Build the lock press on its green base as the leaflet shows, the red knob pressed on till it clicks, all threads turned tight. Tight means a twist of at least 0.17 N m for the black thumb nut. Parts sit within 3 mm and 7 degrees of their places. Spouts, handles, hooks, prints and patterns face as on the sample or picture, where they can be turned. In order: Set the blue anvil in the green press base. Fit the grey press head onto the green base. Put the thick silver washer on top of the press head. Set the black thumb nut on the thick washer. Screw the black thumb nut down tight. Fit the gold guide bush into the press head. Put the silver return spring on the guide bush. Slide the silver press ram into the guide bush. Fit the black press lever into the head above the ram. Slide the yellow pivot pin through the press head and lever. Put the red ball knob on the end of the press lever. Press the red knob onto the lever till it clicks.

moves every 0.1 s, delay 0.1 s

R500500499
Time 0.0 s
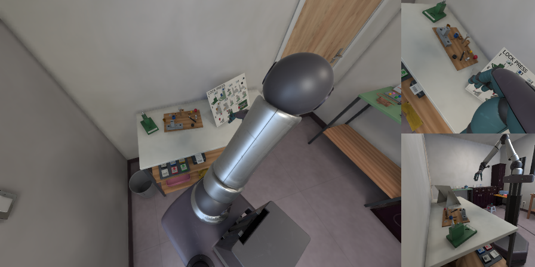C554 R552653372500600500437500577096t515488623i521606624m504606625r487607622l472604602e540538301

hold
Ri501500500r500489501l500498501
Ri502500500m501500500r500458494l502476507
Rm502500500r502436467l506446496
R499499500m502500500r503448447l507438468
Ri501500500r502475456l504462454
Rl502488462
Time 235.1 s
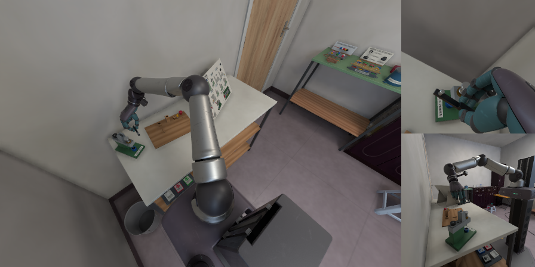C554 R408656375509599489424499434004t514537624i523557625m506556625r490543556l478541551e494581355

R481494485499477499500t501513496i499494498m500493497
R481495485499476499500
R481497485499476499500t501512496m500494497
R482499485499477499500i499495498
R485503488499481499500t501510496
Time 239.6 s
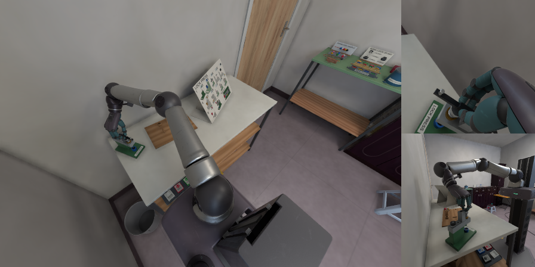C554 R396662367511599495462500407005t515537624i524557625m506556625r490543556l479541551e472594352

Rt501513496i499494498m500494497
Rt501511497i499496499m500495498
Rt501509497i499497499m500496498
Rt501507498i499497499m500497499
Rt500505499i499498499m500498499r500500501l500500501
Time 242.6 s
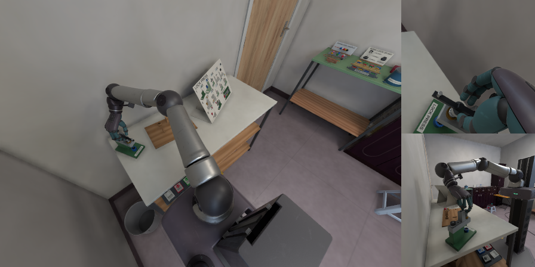C554 R396661366510599496462500407019t515530624i524564625m507564625r490540566l479539560e473592352

R528489480502501506500
R537495473503501507500
R538500472503501507500
R529511479502500505500e537486504
R516520487501500503500
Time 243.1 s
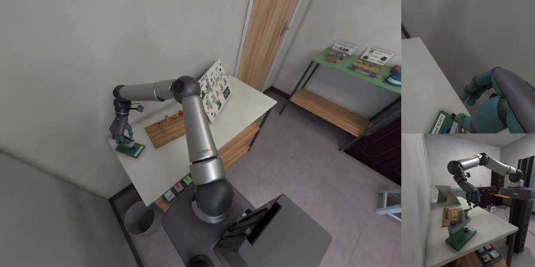C554 R407659358502600500461501408019t515530624i524564625m507564625r490540566l479539560e489580354

R503519496
R494512501
R491504503
R491501503
hold
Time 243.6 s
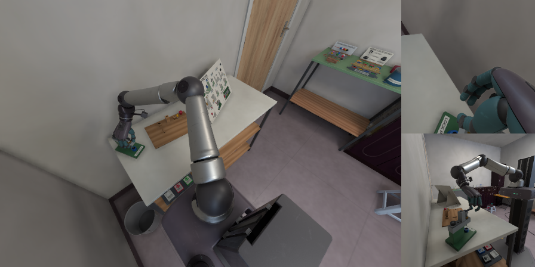C554 R407665357500600500462500408019t515530624i524564625m507564625r490540566l479539560e491582355

R498499501
hold
R500499500t499499500
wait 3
R503495499t499500501
R506492498
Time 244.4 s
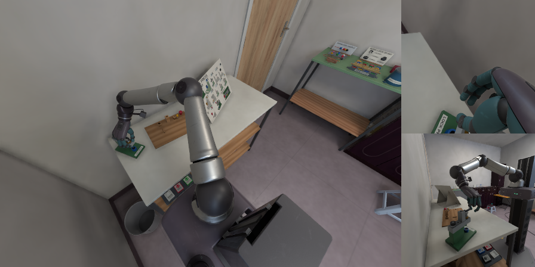C554 R406665357500600500461500408020t516529624i524564625m507564625r490540566l479539560e491582355

R506492498t498500500
Rt499500500
hold
Rt501500500
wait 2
Rt500496501i499506502m499496497
Rt499483502i497520503m499485485
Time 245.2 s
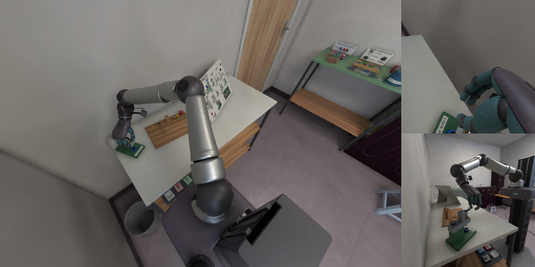C554 R408663357500600500461500408020t515529625i524564625m507564625r490540566l479539560e492580355

Rt500469501i497532501m499479468
Rt500464498i494533497m500486460
Rt501474496i494522495m501494466
Rm501500482
Ri497503499m500500492
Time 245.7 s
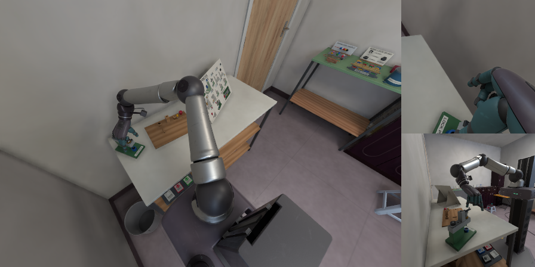C554 R408663357500600500461500408065t515493625i518603625m506544582r490540566l479539560e492581355

Rm500500497
R501499499t500499500
hold
hold
hold
R505498506500503502500t500504501i500492501
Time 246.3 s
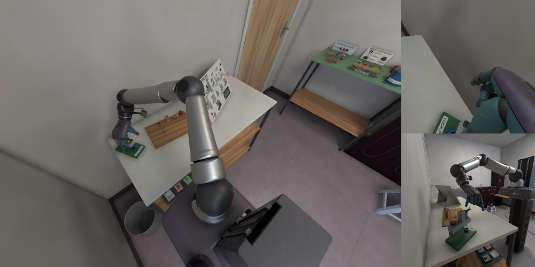C554 R408663357500600500461500408072t515488623i515605624m506544574r490540566l479539560e492580355

R511498513501507503500t500512501i500484499
R519500525502513505500t500511501i500484497
R525502533503517506500t500512499i500486488
R528506539504520506500t500510494i501487484
R530508540505521507500t500512487i501489487
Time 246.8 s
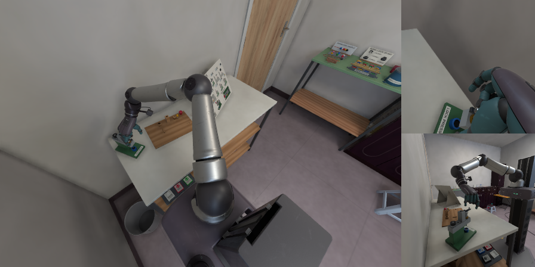C554 R413663364496600502450500413050t515500624i515586620m506544574r490540566l479539560e501579355

R530510541505521506500t500511484i501490494
R530510541505521506500t501511488i501490499
R529511541506521506500t501512494i501495500
R529511540506521506500t501511498i501495500
R529512539507521505500i500499500
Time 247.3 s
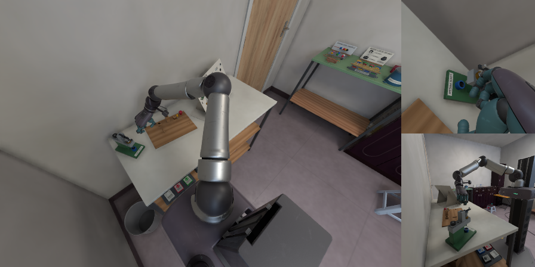C554 R425667382489599512425500433023t516519607i517569608m506544574r490540566l479539560e517578355

R528512540507521505500t500502498i501494497m500500499r500500499l500500499
R528513540507521504500t500498500i500498500m501500500r499500500l500499500
R528513540508521504500t500501500m500500501
R528513540508521503500i500500501m500500501
R528513540508521503500t501510497i502491496m500500498r500500498l501501498
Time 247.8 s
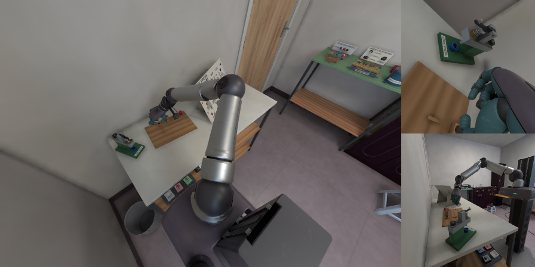C554 R437673400488596526408500460015t517524607i518566607m507544574r490540566l478539559e528579354

R528514540508521502500t501502500i500501500m500500499r501500500l501500500
R527514540508521502500i499502501
R527515540509521501500t500497501m500500501r500500501l500500501
R526516540509521500500
R525517538509520500500
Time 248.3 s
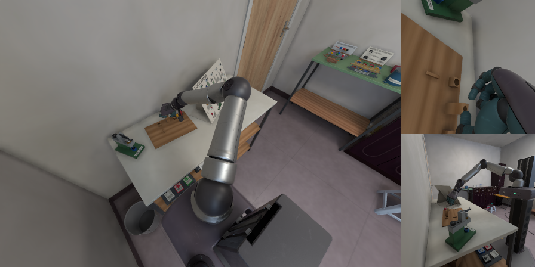C554 R450679419496592539400499491011t518528606i517565608m506543574r490540566l479539559e532581353

R523516536508519500500
R520515529506516500500
R514512520505511499500
R507508510503506499500
hold
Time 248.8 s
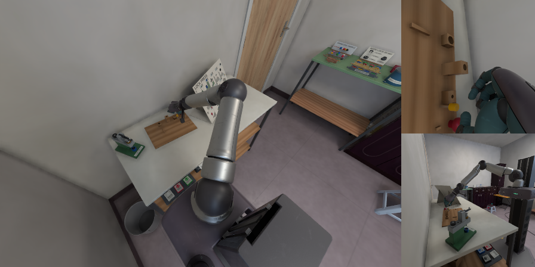C554 R460687434508587548402500518012t518528606i517566608m507543574r490540566l479539559e529584356

hold
hold
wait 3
R499499498
hold
hold
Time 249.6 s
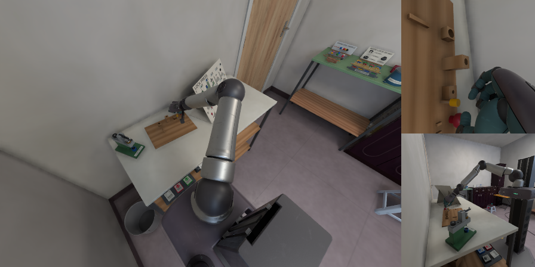C554 R461687435509587549402500519012t518528606i517566608m507543574r490540566l479539559e528584356

hold
R499506499500502500500
R498512499500503500500
R498517499500503500500
R499516499500502500500
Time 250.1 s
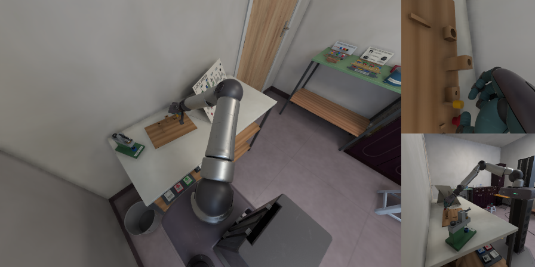C554 R460690434510587549402500521012t518528606i517566608m507543574r490540566l479539559e527585356

R500511499
R500505499
hold
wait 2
Rt500505500i501495500
hold
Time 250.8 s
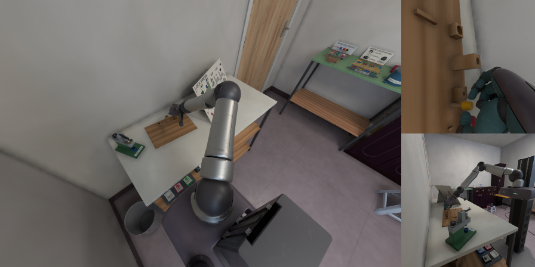C554 R460694434511587549403500522012t518528606i517566608m507543574r490540566l479539559e526588358

Ri501495500
Rt500502500i500495500
Ri500495500
Rt500498500i500495500
Rt501502498i501496498
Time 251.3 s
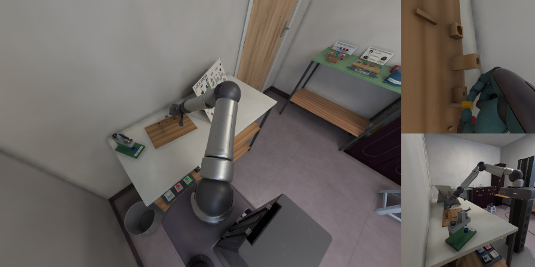C554 R460694434511587549403500522003t517533607i518559608m507543574r490540566l479539559e526588358

Rt501513493i502489492m500500497r500500498l500500498
Rt502522488i504483487r500500497l501500497
Rt502522487i504481486m500500497
Rt503523486i505479485m500500497r500500497l501501497
Rm500500497r500500497
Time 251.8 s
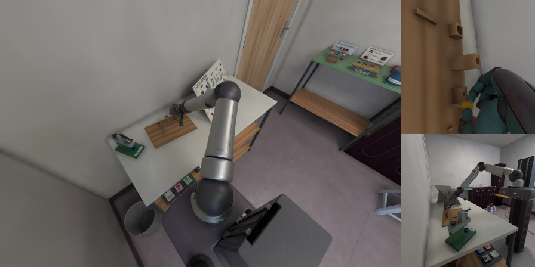C554 R460694434511587549403500522001t517534606i519556607m507544571r490540563l479539557e526588358

R500498499m500500497l500500498
R500495499m500500497r500500497l500500498
R500490499
R500485499m500500497r500501497l500501498
R500483499
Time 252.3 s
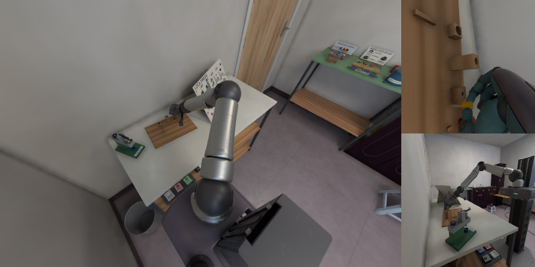C554 R460693434511587549403500522000t517535606i518557608m507544567r490540559l479540554e526587357

R500484499
R500488499m500501498r500501498l500501498
hold
hold
Rr499502499
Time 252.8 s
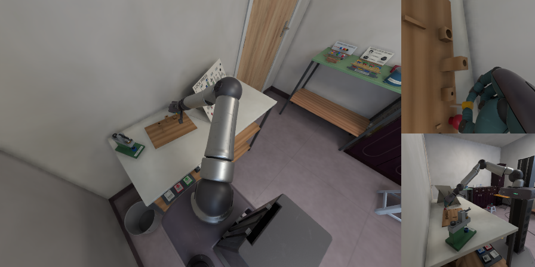C554 R460687434511587549403500522001t517535606i518557608m507545563r490542556l478542551e525582356

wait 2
R497491496498500501500
R493484493495501501500
R484477487489502502500
R477477481484503503500
R471478478481503505500
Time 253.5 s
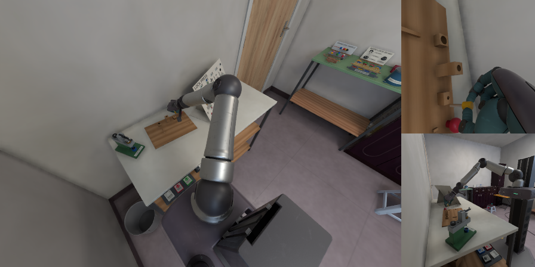C554 R457683432510589544403500523001t517535606i518557608m507545563r490543556l478542551e523579354

R470481476479503505500
R469483475478503506500
R469485475478504506500
R469487475478504506500
R469488475479503506500
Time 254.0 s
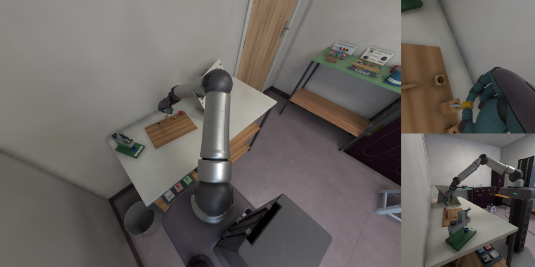C554 R443675421503599511404500529001t517535606i518557608m507545563r490543556l478542551e513574353

R469489476479503507500
R469490476479503507500
R469491475478504507500
R469492475478503507500
R470493475479503507500
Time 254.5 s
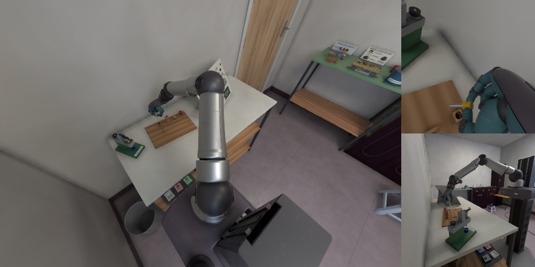C554 R430671410494598482406500533001t517535606i518557608m507545563r490543556l478542551e508576354

R470493475479503508500
R470494475479504508500
R470495475479504508500
R470496475479504509500
R470497475480503509500
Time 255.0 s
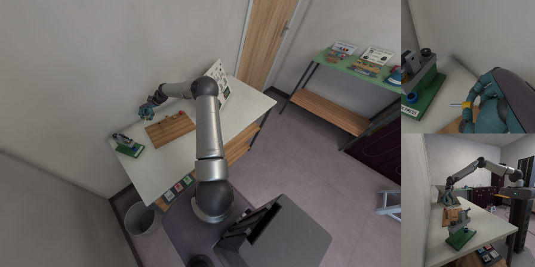C554 R416668399481586453407500538001t517535606i518557608m507545563r490543556l478542551e504583357

R470497475480503509500
R470498474480503509500
R470499474480504509500
R472501475481504509500
R477503479484503507500
